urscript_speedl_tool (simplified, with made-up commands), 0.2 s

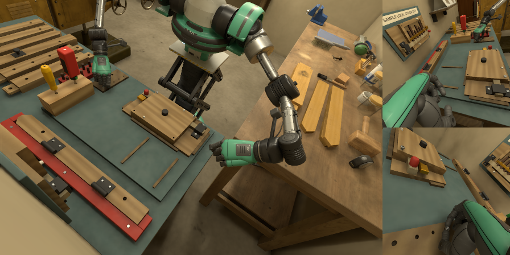R -256 690 744, 4 99 -10, 28 -11 -95, 2, tips 17 34 106, 18 57 108, 7 43 72, -10 40 64, -21 39 58. L 216 526 341, -4 93 36, 100 3 3, 12, tips 18 -28 107, 18 -66 108, 7 -44 74, -10 -40 66, -21 -39 59. Base. Camera 1515, 16 77 62, 98 -21 0

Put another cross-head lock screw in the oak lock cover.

right: speedl(in_tool([-0.001, -0.002, -0.011, 0.00, 0.00, 0.00]), a=5)
right: rq_move(255)
right: set_thumb([0.004, 0.013, -0.001])
right: set_index([0.006, -0.012, -0.002])
right: set_middle([0.000, 0.000, 0.000])
right: set_ring([0.000, 0.000, 0.000])
right: set_little([-0.002, 0.005, -0.005])
left: speedl(in_tool([0.000, 0.000, 0.000, 0.00, 0.00, 0.00]), a=5)
left: rq_move(223)
left: set_thumb([0.000, 0.000, 0.000])
left: set_index([0.000, 0.000, 0.000])
left: set_middle([0.000, 0.000, 0.000])
left: set_ring([0.000, 0.000, 0.000])
left: set_little([0.000, 0.000, 0.000])
set_base([0.000, 0.000, 0.00])
